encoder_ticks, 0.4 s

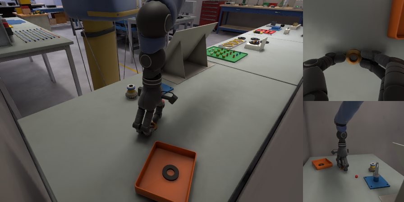R joints 89 7 119 92 61 -2 -93, 597 -710 3, -1 0 -100, -10 -99 0, 37, tips 0 -32 159, 15 28 160, -15 28 161. Torso joints 847. Base. Camera 772 -1141 425, -31 77 -55, 93 38 0
3057,2125,3400,3094,2743,2024,994,37,0,-32,159,15,28,160,-15,28,161,847,0,0,2048

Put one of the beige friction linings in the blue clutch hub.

3058,2125,3400,3093,2744,2025,995,21,0,-29,158,15,25,160,-15,25,159,847,0,0,2048
